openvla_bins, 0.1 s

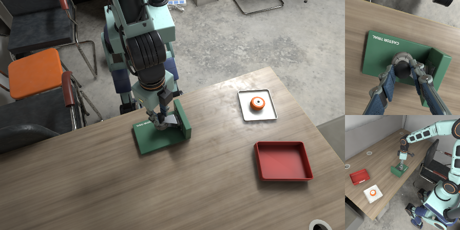R -41 2 672, 4 47 88, 64 -69 34, 30. Base. Camera 693, -5 -47 -88

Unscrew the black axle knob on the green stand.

128 129 128 126 107 90 37 128 128 128
